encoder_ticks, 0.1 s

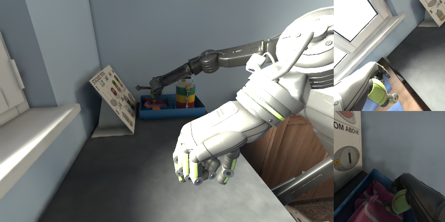R joints 79 32 -123 30 58 -68 109, 595 -589 37, 1 -34 -94, 5 -94 34, 15, tips 15 26 124, 15 68 126, 6 44 74, -10 40 66, -21 39 60. L joints 104 62 -101 116 68 -64 52, 496 238 209, -1 1 -100, -99 14 1, 31, tips 15 -15 125, 15 -79 126, 6 -44 74, -10 -41 66, -21 -39 60. Torso joints 358. Base. Camera 565 439 420, -5 -91 -41, -100 6 -1
2943,2415,644,2387,2708,1278,3284,15,15,26,124,15,68,126,6,44,74,-10,40,66,-21,39,60,3230,2752,899,3367,2821,1321,2644,31,15,-15,125,15,-79,126,6,-44,74,-10,-41,66,-21,-39,60,358,0,0,2048

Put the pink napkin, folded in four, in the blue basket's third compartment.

2960,2428,643,2416,2701,1265,3288,15,15,26,124,15,68,126,6,44,74,-10,40,65,-21,39,60,3230,2752,899,3368,2821,1321,2644,31,15,-14,125,15,-79,126,6,-44,74,-10,-41,65,-21,-39,60,358,0,0,2048
